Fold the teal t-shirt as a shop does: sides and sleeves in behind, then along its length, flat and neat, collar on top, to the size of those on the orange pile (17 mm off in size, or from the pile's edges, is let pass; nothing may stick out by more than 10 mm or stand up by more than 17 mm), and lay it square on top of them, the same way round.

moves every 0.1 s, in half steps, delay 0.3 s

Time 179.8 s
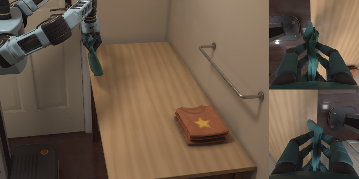C531 R456679639504600501402504481002t519495631i519513633m481514631r481497631e431629565 L450679666503600500598497519002t519504630i519485634m481487633r481508631e401627725

R483498493497500516500e502500504 L483498493497500516500
R484498494497500513500 L486498495497500513500
R488498495498500511500 L489498498498500511500
hold
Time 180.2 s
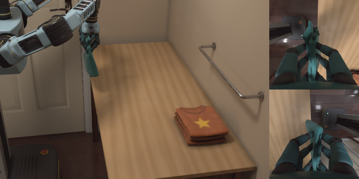C531 R453679637492600498402492481002t519496630i519513633m481514631r481497631e432630566 L447679664492600498598509519002t519504630i519485634m481487633r481507631e402628723

L496500499
R496500499
hold
hold
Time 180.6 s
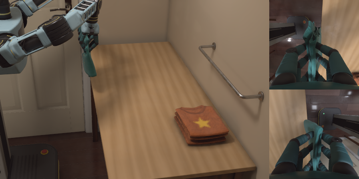C531 R451678636486599497403486481002t519496630i519514633m481514631r481497630e432630566 L446678664486599497597514519002t519504630i519485634m481487633r481507631e403629723

hold
hold
hold
hold
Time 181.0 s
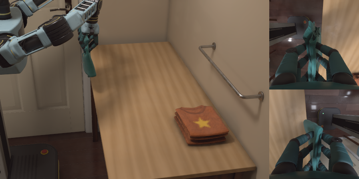C531 R451679636486599497403486481002t519496630i519514633m481514631r481497630e432630566 L446679664486599497597515519002t519504630i519485634m481487633r481507631e403629723

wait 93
B502498500
B507493500
B513486500
B519479500
B524473500
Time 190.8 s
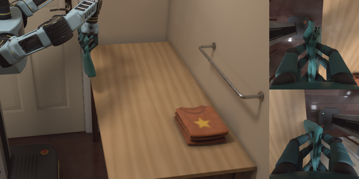C531 R451678636486599497403486481002t519496630i519514633m481514631r481497630e433630565 L446678663486599497597514519002t519504630i519485634m481487633r481507631e404629722

B529468500
B534464500
R499498499 B538459500
B541455500
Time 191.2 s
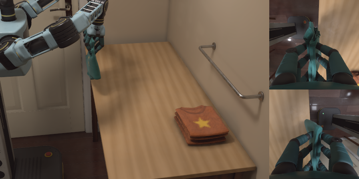C531 R462679628486599497403486481002t519496630i519514633m481515631r481497630e445630557 L457679655486599497597515519002t519504630i519485634m481487633r481507631e416629713

B544452500
Lr500464474 B546450500
B548449500
B549448500
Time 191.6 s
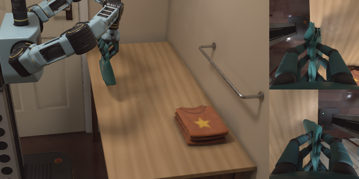C531 R482678614486599497403486481002t519496630i519514633m481515631r481497630e466630542 L476678641486599497597515519002t519504630i519485634m481486634r481506631e437629698

B548448500
B547448500
B546450500
B544453500
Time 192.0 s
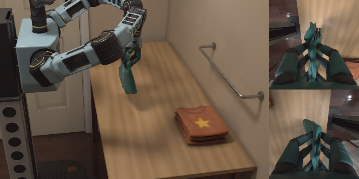C531 R507679596486599497403486481002t519496630i519514633m481515631r481497630e491630524 L501679623486599497597515519002t519504630i519485634m481487633r481506631e462629680

B540456500
B536460500
B533465500
B528470500
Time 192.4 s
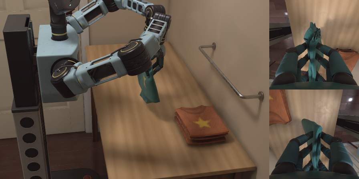C531 R532679577486599498403486481002t519496630i519514633m481515631r481497630e513630507 L527679604486599497597515519002t519504630i519485634m481486634r481506631e484629664

B523475500
B517481500
B512488500
B505494500
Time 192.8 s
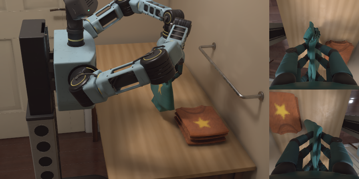C531 R546679567486599498403485481002t519496630i519514633m481515631r481497630e528630497 L541679594485599497597515519002t519504630i519485634m481486634r481506631e499629653

hold
hold
hold
hold
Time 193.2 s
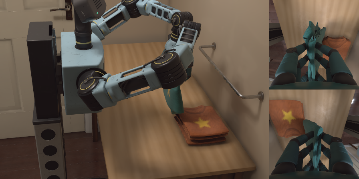C531 R551679564486599497403485481002t519496630i519514633m481515631r481497630e531630494 L545679591485599497597515519002t519504630i519485634m481486634r481506631e502629650

hold
hold
hold
hold
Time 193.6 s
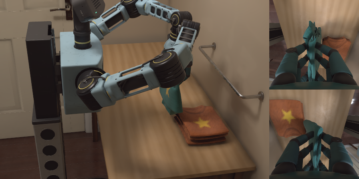C531 R550679564486599497403486481002t519496630i519514633m481515631r481497630e531630494 L545679591486599497597515519002t519504630i519485634m481486634r481506631e502629650

hold
hold
hold
hold
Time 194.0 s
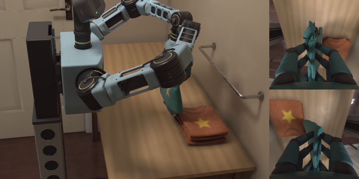C531 R550679564486599497403486481002t519496630i519514633m481515631r481497630e531630494 L545678591486599497597515519002t519504630i519485634m481486634r481506631e502629650

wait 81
R498494496 L497494497
R498490493 L498490493
R501484487 L501484487
R503480484 L502480483
R506478478 L506478478
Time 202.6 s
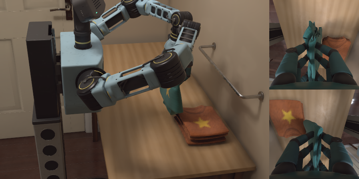C531 R550678564486599497403486481002t519496630i519514633m481515631r481497630e531630494 L545678591486599497597515519002t519504630i519485634m481486634r481506631e502629650

R510478474 L510480474501500499500
R515480471500500497500 L514482472501500496500
R521484470501500496500 L521484470
R527486470501500493500 L525486472501500493500
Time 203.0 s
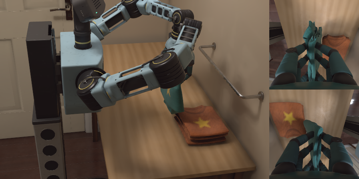C531 R552675560486599498403486481002t519496630i519514633m481515631r481497630e530629492 L546675587486599497597514519002t519504630i519485634m481486634r481506631e503628646

R529488470501500493500 L531490471501500493500
R534490471500500492500 L532492473502500491500
R535492472500500492500 L534494474502500491500
R537496474501500493500 L535496475500500492500
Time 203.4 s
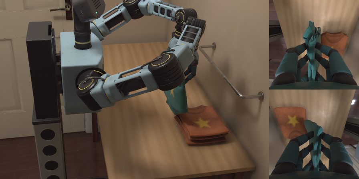C531 R556673556489599498403489481002t519496630i519514633m481515631r481497630e530629489 L551673583489599498598511519002t519504630i519485634m481486634r481506631e505627641

R534498477501500493500 L536498478500500492500
R536498478501500493500 L537498479501500493500
R536498481501500493500 L536500481501500493500
R537500479501500493500 L536500481501500493500
